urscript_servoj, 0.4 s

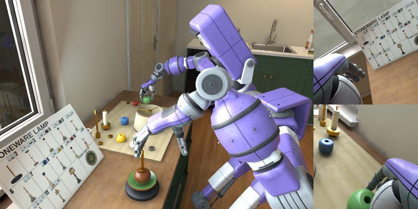R joints 109 116 -103 75 140 -49 -51, 253 -656 87, 3 20 -98, 99 -16 0, 34, tips 15 13 124, 15 80 126, 6 44 65, -10 41 57. L joints 112 55 -36 109 83 -102 22, 493 229 362, 0 0 -100, -91 42 0, 96, tips 15 12 123, 21 -106 124, 4 -106 125, -13 -107 122. Torso joints 373. Base. Camera 675 669 722, -31 -84 -44, -94 34 3
servoj([1.9106, 2.0304, -1.7931, 1.3142, 2.4436, -0.8613, -0.8936]) # right
rq_move(165) # right
set_thumb([0.015, 0.013, 0.124]) # right
set_index([0.015, 0.080, 0.126]) # right
set_middle([0.006, 0.044, 0.065]) # right
set_ring([-0.010, 0.041, 0.057]) # right
servoj([1.9479, 0.9556, -0.6343, 1.9013, 1.4522, -1.7797, 0.3908]) # left
rq_move(0) # left
set_thumb([0.015, 0.012, 0.123]) # left
set_index([0.021, -0.106, 0.124]) # left
set_middle([0.004, -0.106, 0.125]) # left
set_ring([-0.013, -0.107, 0.122]) # left
set_torso([0.373])
set_base([0.000, 0.000, 0.0000])

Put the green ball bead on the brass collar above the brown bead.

servoj([1.7589, 2.1263, -1.5037, 1.5942, 2.3231, -0.8992, -0.6692]) # right
rq_move(205) # right
set_thumb([0.016, 0.028, 0.122]) # right
set_index([0.016, 0.064, 0.123]) # right
set_middle([0.006, 0.045, 0.063]) # right
set_base([0.000, 0.000, 0.0001])
